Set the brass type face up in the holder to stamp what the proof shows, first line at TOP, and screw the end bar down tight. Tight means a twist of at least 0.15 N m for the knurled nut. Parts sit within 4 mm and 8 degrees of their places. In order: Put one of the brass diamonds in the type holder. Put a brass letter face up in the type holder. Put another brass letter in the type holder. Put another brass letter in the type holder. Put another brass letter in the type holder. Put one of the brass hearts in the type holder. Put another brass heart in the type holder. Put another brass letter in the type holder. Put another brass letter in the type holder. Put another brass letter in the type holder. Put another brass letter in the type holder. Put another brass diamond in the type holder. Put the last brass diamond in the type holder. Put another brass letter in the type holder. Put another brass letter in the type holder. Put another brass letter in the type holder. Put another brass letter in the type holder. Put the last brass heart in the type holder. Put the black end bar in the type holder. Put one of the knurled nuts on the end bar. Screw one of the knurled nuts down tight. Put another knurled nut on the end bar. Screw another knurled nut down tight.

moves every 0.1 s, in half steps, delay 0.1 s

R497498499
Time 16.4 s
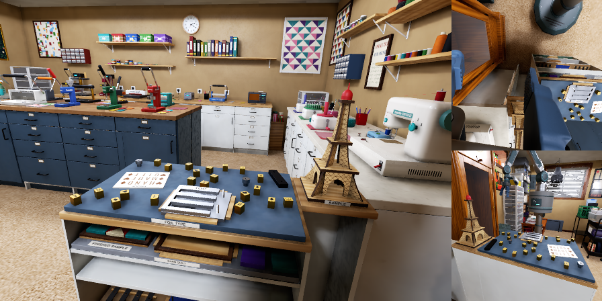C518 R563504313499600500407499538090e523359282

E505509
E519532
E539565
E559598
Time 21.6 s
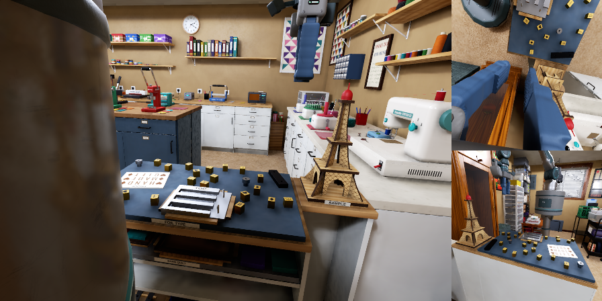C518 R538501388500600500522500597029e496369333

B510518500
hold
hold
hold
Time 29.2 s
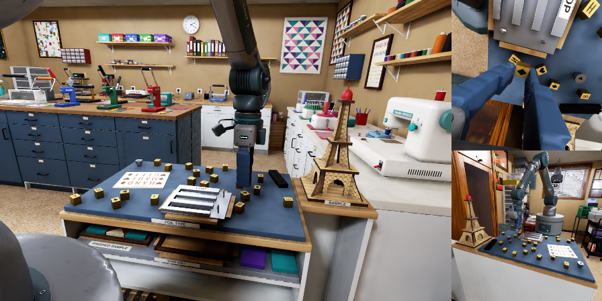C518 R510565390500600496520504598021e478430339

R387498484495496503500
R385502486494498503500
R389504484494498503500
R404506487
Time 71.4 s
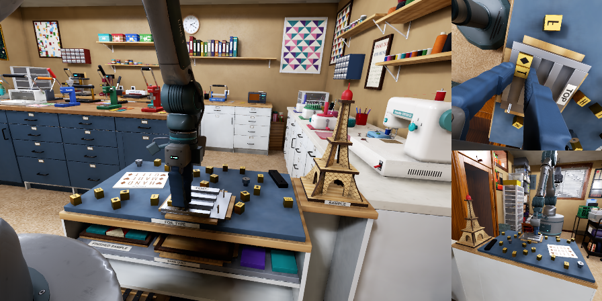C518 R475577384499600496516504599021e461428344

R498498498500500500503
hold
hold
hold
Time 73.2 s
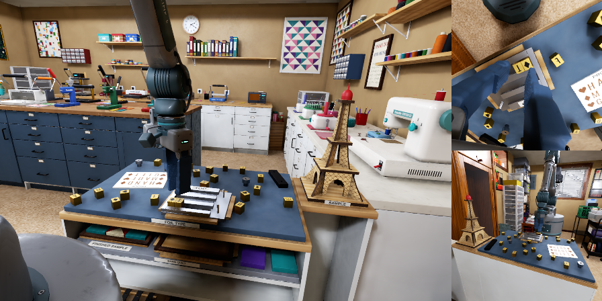C518 R469568385502600498431503572029e455422338

R477498501500404500500
R478498502501404502500
R478498499501402502500
R480498500500402500500
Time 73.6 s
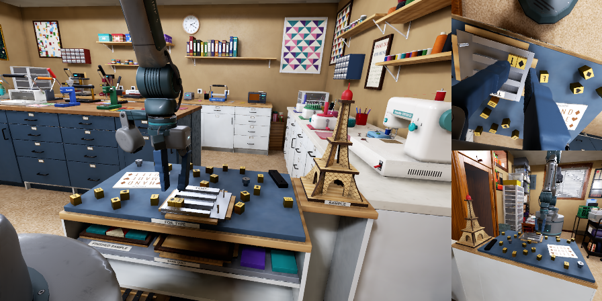C518 R464568386502600500400502508029e453421338

R478498502500404500500
R478498500498404500500
R478498500497402501500
R477500500499402502500
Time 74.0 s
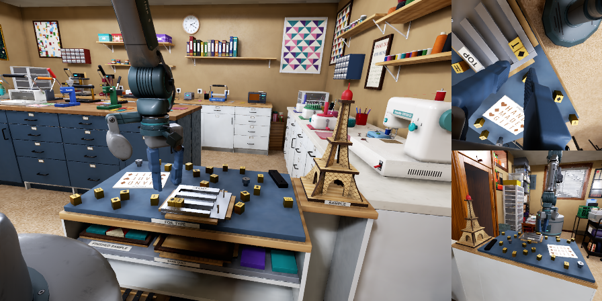C518 R459568386502600501420502440029e451421338

R479504500499404501500
R479506499500406500500
R482508500500416500500
R485510498500432500500
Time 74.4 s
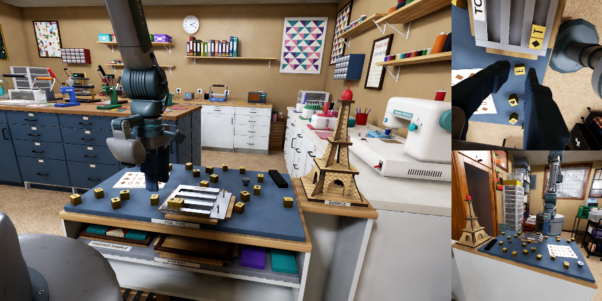C518 R454569387500600501478501402029e449422339

R490512498500452500500
R494512498500470500500
R498506498500486500500
hold
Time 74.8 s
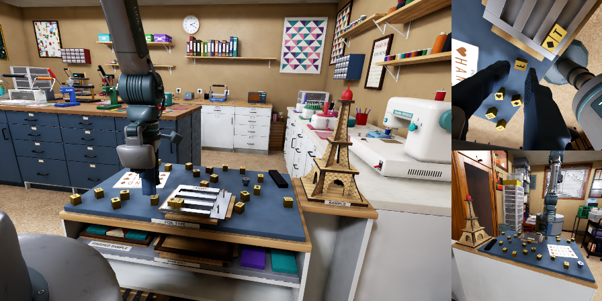C518 R452572387500600500510500401029e448423341

R500498498500500500500
hold
hold
R496502498
R494506497
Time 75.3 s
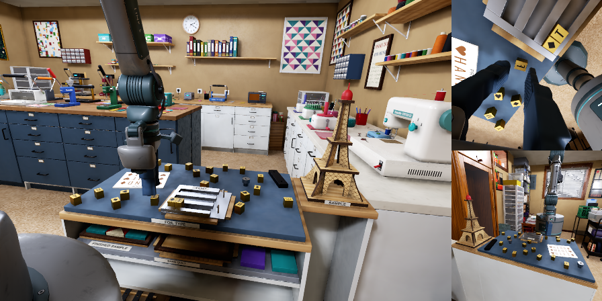C518 R452573387500600500511500401029e448424342

R496508498
R500510498
R500522498
R500532500500500500497
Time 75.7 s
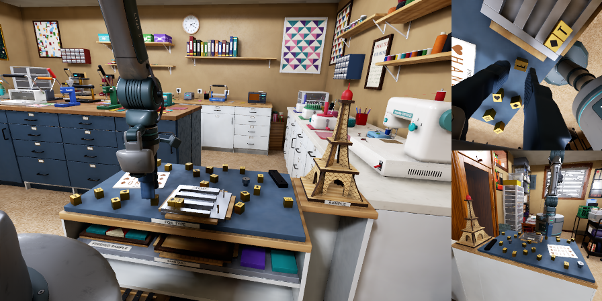C518 R452575387500600500511500401029e447425343

R500526502
R500510502
R500500500
hold
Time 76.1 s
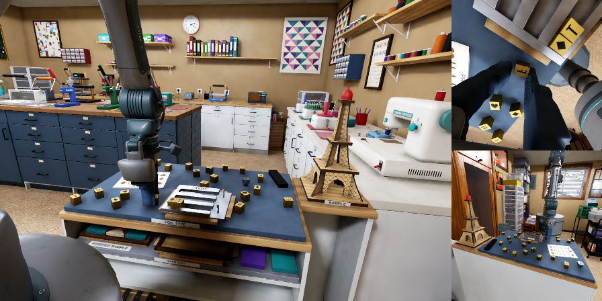C518 R452580387500600500511500401026e448428348

R500498500500502500493
hold
hold
hold
R500488498
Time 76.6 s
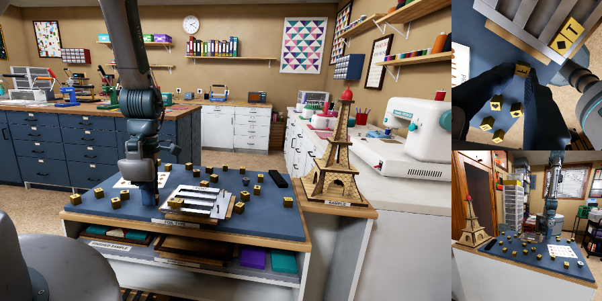C518 R452580387500600500510500400021e448429348

R500478498
R500462496
R502452496500502500500
R508454497502520500500
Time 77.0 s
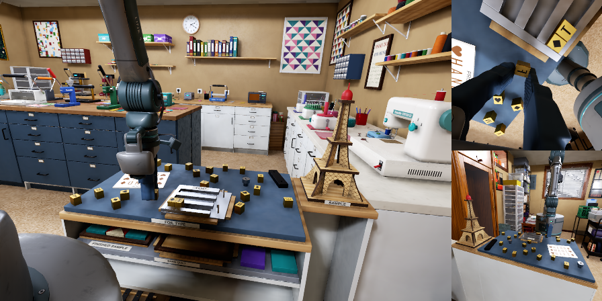C518 R452575387500600500510500400021e447426345

R512464497502542500500
R520474497502566500500
R526478497502586500500
R529484494502596500500
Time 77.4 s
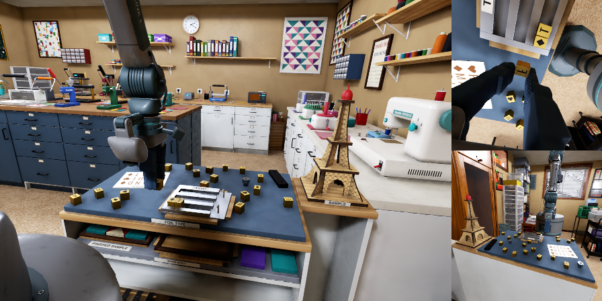C518 R455568387500600501473501404021e448421338

R529488493504596499500
R529492494503596498500
R529496493501598499500
R529498495501598498500
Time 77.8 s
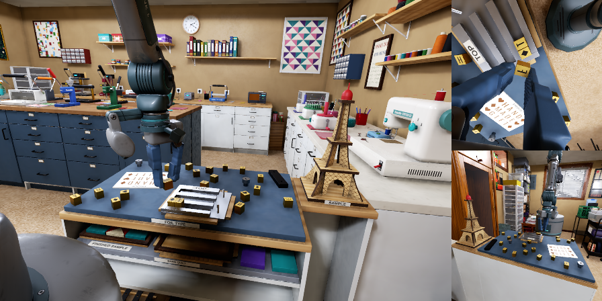C518 R461566386503600502416503446021e450420336

R528498494502596496500
R527496494501596496500
R527496493500596496500
R530498494500598498500
